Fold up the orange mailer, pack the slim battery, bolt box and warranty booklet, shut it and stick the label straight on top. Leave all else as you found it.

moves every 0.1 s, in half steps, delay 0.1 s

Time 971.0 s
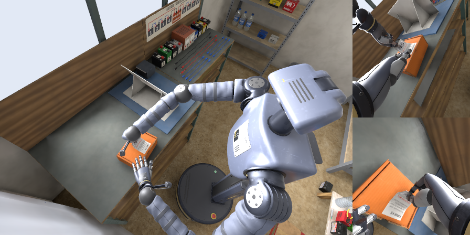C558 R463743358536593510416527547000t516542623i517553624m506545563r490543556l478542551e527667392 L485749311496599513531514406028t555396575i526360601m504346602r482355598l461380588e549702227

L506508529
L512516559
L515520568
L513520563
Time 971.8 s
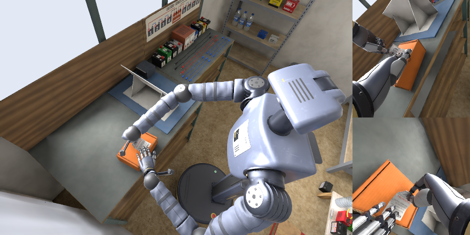C558 R463743358536593510416527547000t516542623i517553624m506545563r490543556l478542551e527667392 L488756328496599513531514406028t555396575i526360601m504346602r482355598l461380588e548708240

L502512508
hold
hold
hold
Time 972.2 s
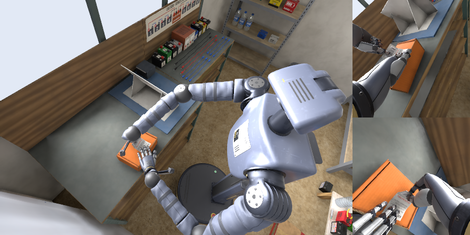C558 R463743358536593510416527547000t516542623i517553624m506545563r490543556l478542551e527667391 L489758330496599513531514406028t555396575i526360601m504346602r482355598l461380588e548709241

L500500500
L500502500
hold
L501502502
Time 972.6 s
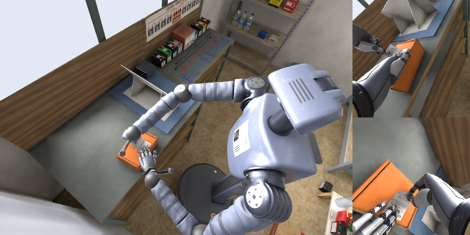C558 R463743358536593510416527547000t516542623i517553624m506545563r490543556l478542551e527667391 L489759330496599513531514406028t555396575i526360601m504346602r482355598l461380588e548709241

L501504502
hold
L502502499
hold
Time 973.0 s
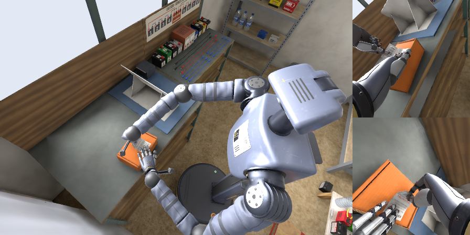C558 R463743358536593510416527547000t516542623i517553624m506545563r490543556l478542551e527667391 L489759330496599513531514406028t555396575i526360601m504346602r482355598l461380588e548709241

hold
L500500500
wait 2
L500500500
L500502500
hold
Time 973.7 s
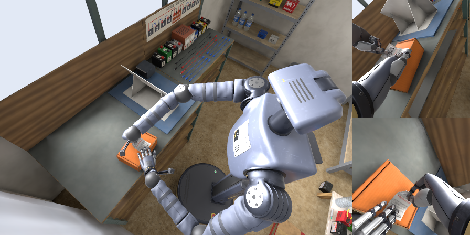C558 R463743358536593510416527547000t516542623i517553624m506545563r490543556l478542551e527667391 L489760330496599513531514406028t555396575i526360601m504346602r482355598l461380588e548709241

hold
L500502500
hold
L502502499497500497500
L502500499496500493500m500499498
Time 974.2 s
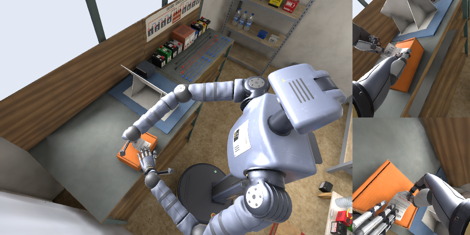C558 R463743358536593510416527547000t516542623i517553624m506545563r490543556l478542551e527667391 L489760330496599513531514406029t555396575i526360601m504346602r482355598l461380588e548709241

L500500500495500491500
L500502500495500491500i501497496m500501500
Li501497495m500502502
L502504499i501497495m500502502
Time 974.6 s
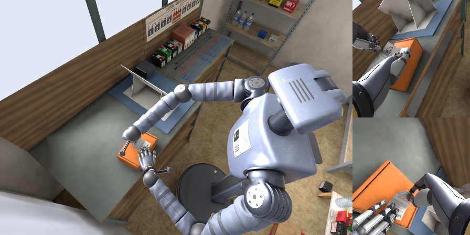C558 R463743358536593510416527547000t516542623i517553624m506545563r490543556l478542551e527667391 L489760329502599511531510406029t555396575i526359600m504345599r482355597l461380588e546708242

L502506499i501497495r501500500
Li501497494
Li501497494m500502503
L500506500i500497494r500501501
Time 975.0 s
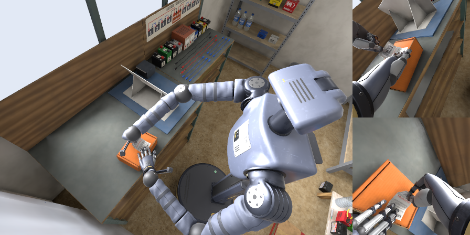C558 R464743358536593510416527547000t516542623i517553624m506545563r490543556l478542551e527667391 L489760330501599511532510406031t555396575i527357598m505344599r482354596l461379588e547708242

Li500498497
Li499500500m500504505r500502502
Lm500504505
Lm500505506
Li500498498
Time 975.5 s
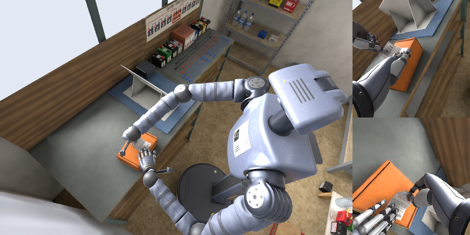C558 R464743358536593510416527547000t516542623i517553624m506545563r490543556l478542551e527667391 L489760330501599512531511406030t555396575i526358599m505345600r482355597l461379588e547708242

Li501497496m500505506
Rt500507498i502492497 Li501498497
Rt500503499i501497499 Li500498497
Rt500499500i500501500 L501508498i500501500m499505506r500501502
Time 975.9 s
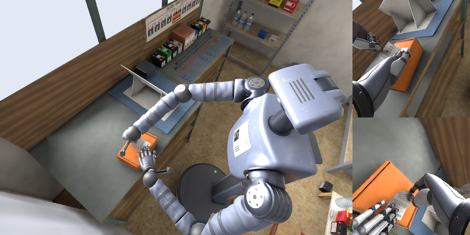C558 R464743358536593510416527547000t516542624i517553624m506545563r490543556l478542551e527667391 L489760330501599512531511406031t555396575i527356596m505345601r482355597l461379588e547708242

Rt500498500i499502500 Li500501501
Rt500496500i499503500 Li500501501
Rt500495500i499504500 Lm499505505r500503503
Rt500487500i499514500m500500502r500499502l500499503 Lr500504503
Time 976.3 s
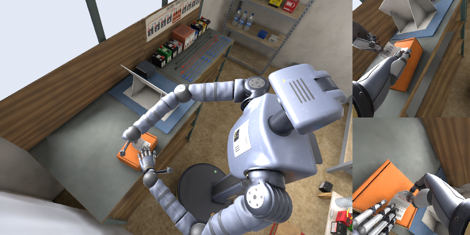C558 R464743358536593510416527547000t516538624i516555624m506545563r490543556l478542551e527667391 L489760330501599512531511406030t555396575i527357597m504345601r482355598l461379588e547708242

Rt500481501i499525500m500499507r500498506 Lr500503503
Rt499483501i499526500m500499505r500498504l501498506 Lm500506507r500501500
Ri499515500m500499507r500499506
Ri500500501m500500506r500499505l500500503 Lm500507507
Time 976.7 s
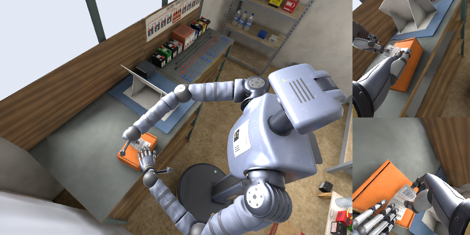C558 R464743358536593510416527547028t515520625i515581624m506544569r490541561l478539556e527667391 L489760330501599512531511406030t555396575i527357597m504346601r482356597l461379588e547708242

Rt500498500i500495501r500499505l500500502 Lr500502502
Ri500495501m500500503r500500502l500500502
Rr500500501 Lm500507507
L501508498m500507508r500502502
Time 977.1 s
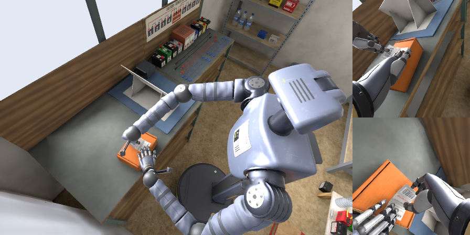C558 R464743358536593510416527547027t515518625i515576626m506543574r490540566l478539559e527667391 L489760330501599512531511406030t555396575i527357597m504346601r482356598l461379588e547708242

Lm500508508
R498498501
R492490502 Lm500507508
R487480506 Lm500508508r500501502
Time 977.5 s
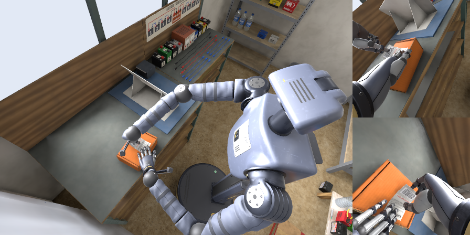C558 R463742359536593510416527547027t515518625i515576626m506543574r490540566l478539559e527667391 L489760330501599512531511406030t555396575i527357597m504347602r482357598l460379588e547708242

R485476506e494478500
R486474508e495478504 Lm499507508
R485464513 Lr500499500
R488456516 Ll500501500
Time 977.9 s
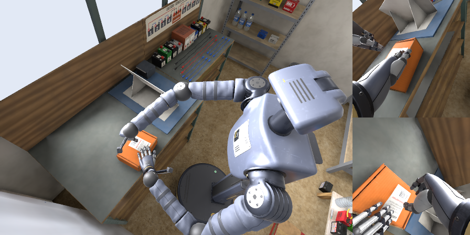C558 R460734361536593510416527547027t515518625i515576626m506543574r490540566l478539559e526662392 L489760330501599512531512406030t555396575i527357597m504346602r482355598l460379588e547709242

R494448522 Lr500499499
R504442530
R520440542 Ll499496495
R538444554
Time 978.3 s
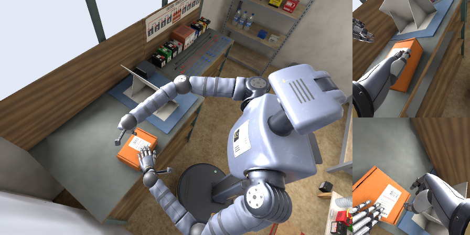C558 R461723367536593510416527547027t515518625i515576626m506543574r490540566l478539559e526656402 L489760330501599513531512406030t555396575i527357597m504346602r482356599l461381590e547708242

R546446562e527464588 Ll499496495
R548448559 Lr500498498
R531468537 Lm500507507
R510490512 Lr500498497
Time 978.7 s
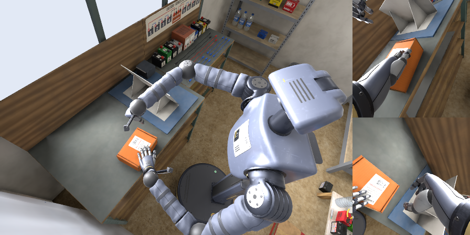C558 R471712378535593510416527547027t515518625i515576626m506543574r490540566l478539559e532650418 L489760330501599512531512406030t555396575i527357597m504347602r482355598l461380588e547708242

Lr500497496
R496502499 Lm500506506r500498497
Lr500499499
Lm499507507r499498498
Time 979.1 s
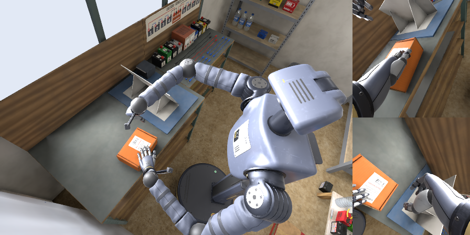C558 R470712378536593510416527547027t515518625i515576626m506543574r490540566l478539559e532650418 L489760330501599512531511406030t555396575i527357597m505346601r483355598l461380588e547708242

Lr499499499
R499502502 Lr499498497
Lm500507507
hold
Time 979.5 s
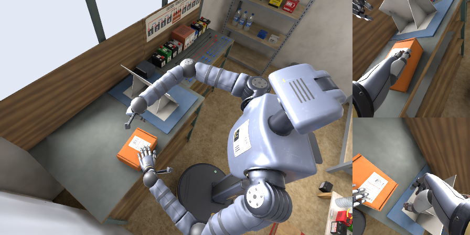C558 R470713379536593510416527547027t515518625i515576626m506543574r490540566l478539559e532650418 L489760330501599512531511406030t555396575i527357597m504346601r482354597l461380588e547708242

Lm500508508
hold
R494518500494496500500 Lm500508509
R482556501485484498500 Lm500508509r500498497
R470584504479476498500
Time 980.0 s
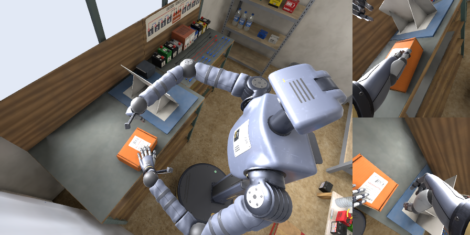C558 R469716378536593508415529543027t515518625i515576626m506543574r490540566l478539559e533653418 L489760330501599512531511406030t555396575i527357597m504346601r482355597l461380588e547708242

R466594505474474497500
R468592503474474497500 Lr500498497
R471588502477476498500e502544479 Lr500498498
R479580500482482501500
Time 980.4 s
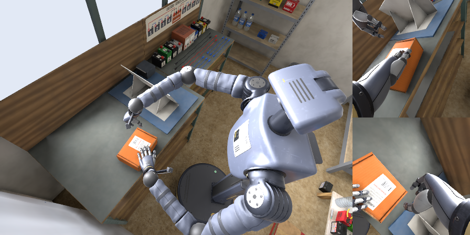C558 R463735379538592499410538520027t515518625i515576626m506543574r490540566l478539559e534664415 L489760330501599512531512406030t555396575i527357597m504347602r482355598l461380588e547708242

R489564497490490501500 Lr500498497
R498550494496496501500
R503542495 Lr500501501
R505534496 Lr500502502
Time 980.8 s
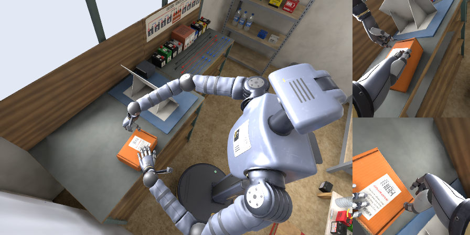C558 R461749378539592495409539511027t515518625i515576626m506543574r490540566l478539559e534671411 L489760330501599512531512406030t555396575i527357597m505346602r482353595l461379588e547708242

hold
R500504500
hold
hold
L498508499m499509508
